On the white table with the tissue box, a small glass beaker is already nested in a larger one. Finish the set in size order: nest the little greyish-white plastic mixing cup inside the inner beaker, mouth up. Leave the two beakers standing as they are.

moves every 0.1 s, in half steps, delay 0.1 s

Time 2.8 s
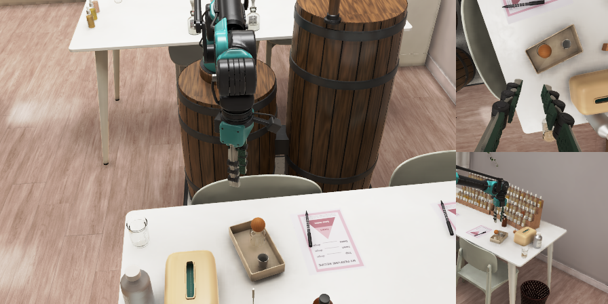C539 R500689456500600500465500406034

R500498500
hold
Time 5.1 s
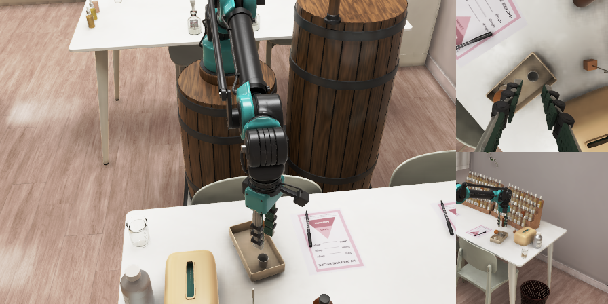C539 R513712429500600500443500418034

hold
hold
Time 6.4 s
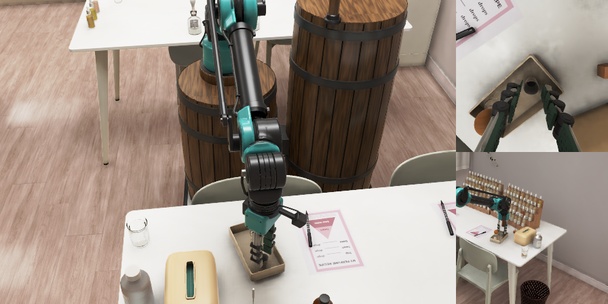C539 R513728429500600500443500418034

hold
R501496503500500500487
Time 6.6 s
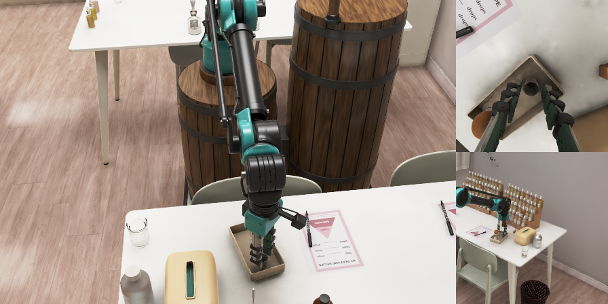C539 R513728429500600500443500418034

hold
hold
hold
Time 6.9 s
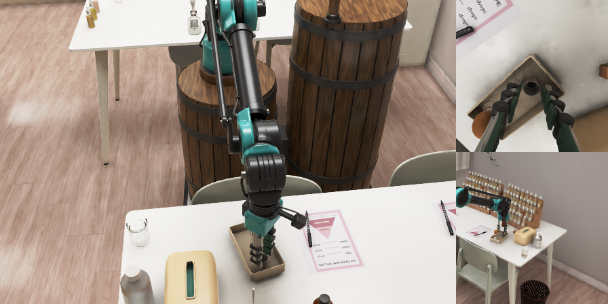C539 R513728429500600500443500418034

hold
hold
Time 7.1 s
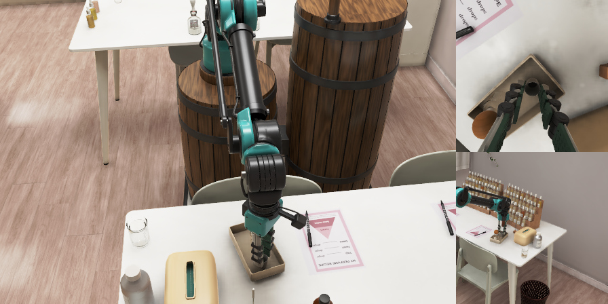C539 R513728429500600500443500418024

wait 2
R500488500
R500478500
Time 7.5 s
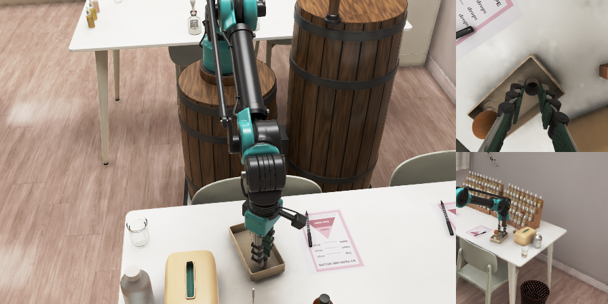C539 R513728429500600500443500418024

R501464503
R501452503
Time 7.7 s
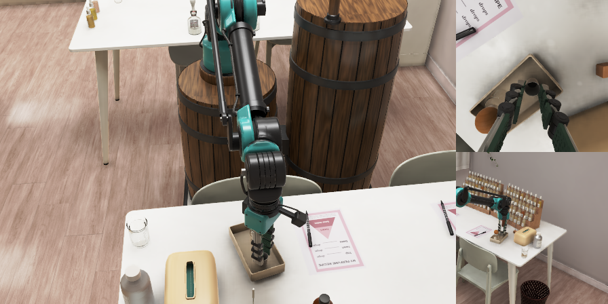C539 R513725429500600500443500418024

R499432502
R496420503
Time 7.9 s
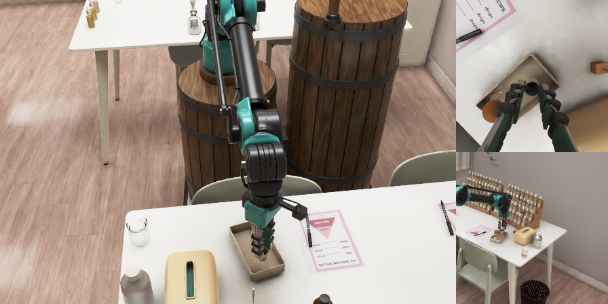C539 R513720429500600500443500418024

R486420506
R476430508
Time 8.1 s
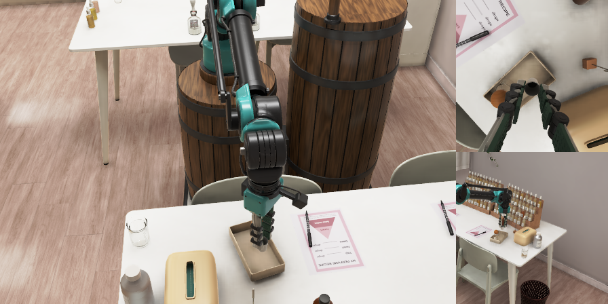C539 R512711429500600500443500418024

R476454508
R483474507
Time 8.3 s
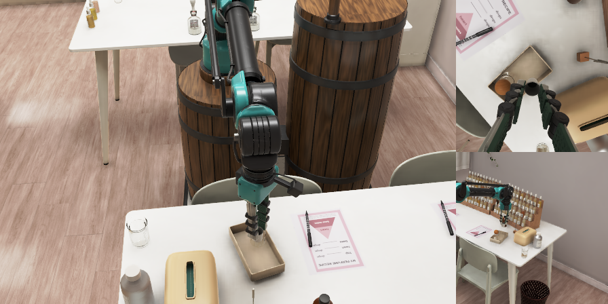C539 R509704430500600500443500418024

R491488504
hold
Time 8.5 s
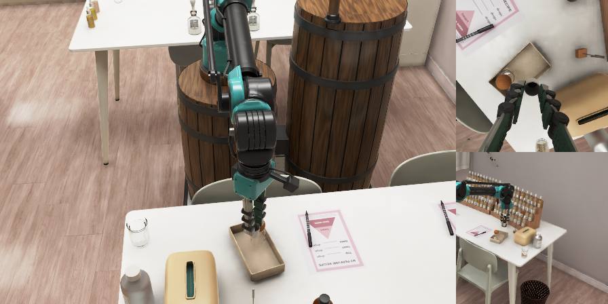C539 R507702430500600500443500418024

hold
hold
R488490505
